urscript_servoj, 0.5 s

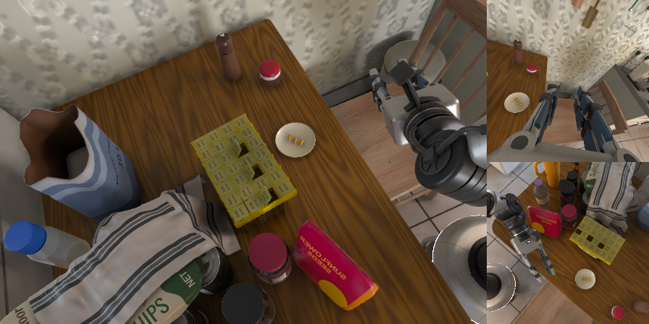R joints -81 40 112 -73 66 -45, 320 390 346, 85 -18 -49, -9 -97 21, 34. Torso joints 170. Camera -11 664 858, 45 2 -89, -24 -96 -14
servoj([-1.4120, 0.7004, 1.9488, -1.2695, 1.1534, -0.7847])
rq_move(182)
set_torso([0.170])

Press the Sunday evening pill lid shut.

servoj([-1.3431, 0.6427, 1.9224, -1.1810, 0.8378, -1.1563])
rq_move(254)
